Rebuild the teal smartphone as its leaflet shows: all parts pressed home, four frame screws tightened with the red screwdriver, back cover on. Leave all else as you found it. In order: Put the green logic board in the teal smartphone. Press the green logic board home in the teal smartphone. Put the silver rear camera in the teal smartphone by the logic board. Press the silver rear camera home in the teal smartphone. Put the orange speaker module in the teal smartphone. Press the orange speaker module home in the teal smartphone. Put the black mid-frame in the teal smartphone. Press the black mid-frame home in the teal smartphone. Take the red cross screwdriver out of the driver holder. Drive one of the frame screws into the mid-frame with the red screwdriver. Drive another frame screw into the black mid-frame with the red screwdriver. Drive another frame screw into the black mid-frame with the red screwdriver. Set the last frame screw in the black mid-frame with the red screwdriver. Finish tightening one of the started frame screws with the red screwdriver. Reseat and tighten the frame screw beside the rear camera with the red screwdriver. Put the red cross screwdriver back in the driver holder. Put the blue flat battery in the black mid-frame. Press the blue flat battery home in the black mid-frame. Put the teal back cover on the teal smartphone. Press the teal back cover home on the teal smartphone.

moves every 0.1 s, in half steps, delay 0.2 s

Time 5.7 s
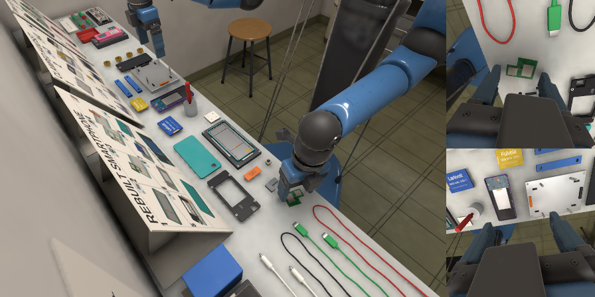C551 R445608440500600500438500578094e520574455 L545649333500600500405500469065e608574378

L502504500
hold
hold
L500500500500500500482
hold
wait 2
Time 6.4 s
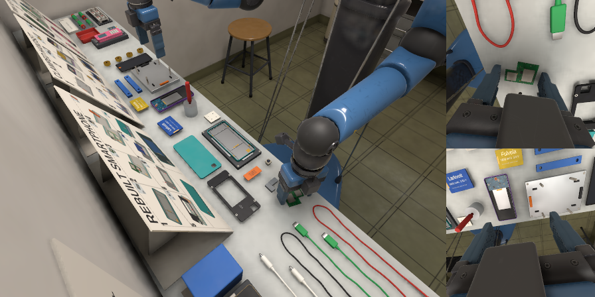C551 R445608440500600500438500578094e520574455 L545651333500600500405500469065e608574378

hold
hold
L500498500
L500482502500500500495
L497464505
L481452522500496500500
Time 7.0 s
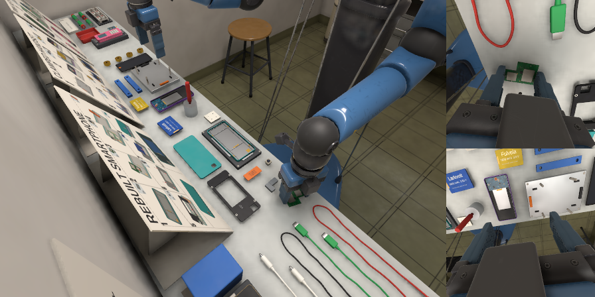C551 R445608440500600500438500578094e520574455 L545651333500600500405500469051e608574378

L462450541502492500500
L449462556502486500500
L438478566500480500500
L433488571500478500500
L435492572502478500500
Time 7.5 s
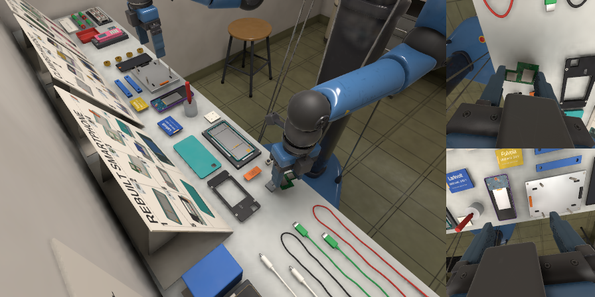C551 R445608440500600500438500578094e520574455 L534639345500600499409500460051e608575376

L437494572502478500500
L437494570502478500500
L443496561502482500500
L454498551502488500500
L467500536502492502500
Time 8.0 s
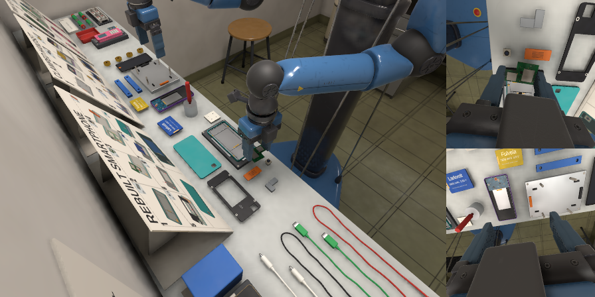C551 R445608440500600500438500578094e520574455 L517637364501600500418500442051e596575373

L479502522
L489502512500498500500
hold
hold
hold
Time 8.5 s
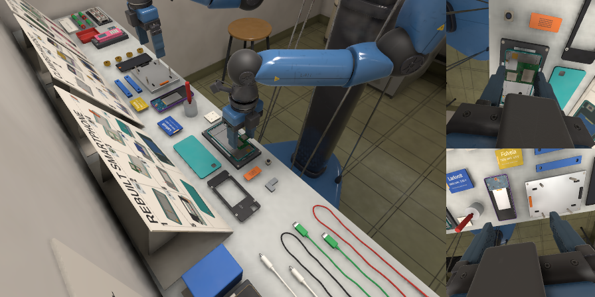C551 R445608440500600500438500578094e520574455 L512638370500600500421500439051e592574373

hold
L499520496500498500500
L497538493
L499538496
L500528500500498502500
L500514500
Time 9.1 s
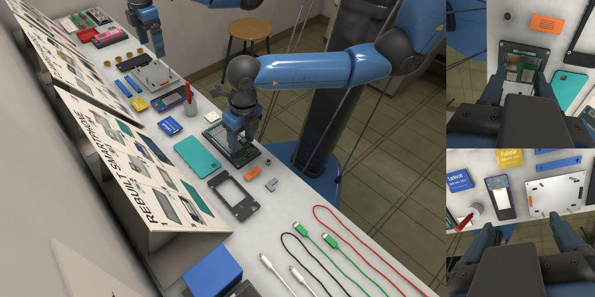C551 R445608440500600500438500578094e520574455 L512643369501600500421501438051e591574373

hold
hold
L500500500500500500510
L500500500500500500506
hold
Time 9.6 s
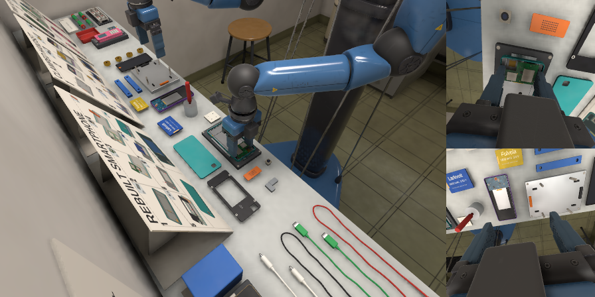C551 R445608440500600500438500578094e520574455 L512646369500600500422500438051e591574373

hold
hold
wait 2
L500498500
L500496500
hold
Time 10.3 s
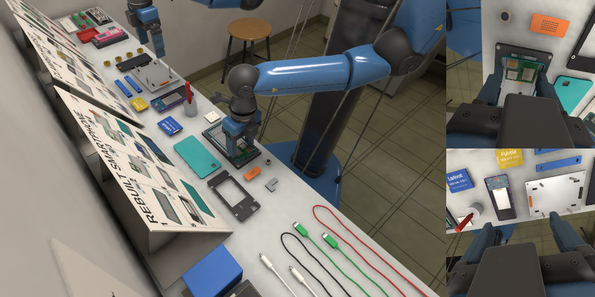C551 R445608440500600500438500578094e520574455 L512646369500600500422500438057e591574373

hold
hold
L500500500500500500462
hold
hold
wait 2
